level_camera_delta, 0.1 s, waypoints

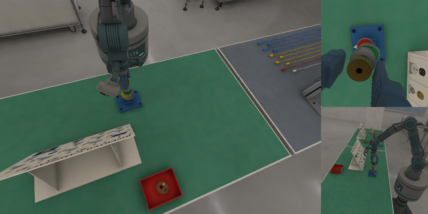R -112 577 402, 0 100 1, -1 1 -100, 45. Base. Camera 746, 6 88 47, 100 -7 0

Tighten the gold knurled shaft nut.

R507501501500462499500 B500500501
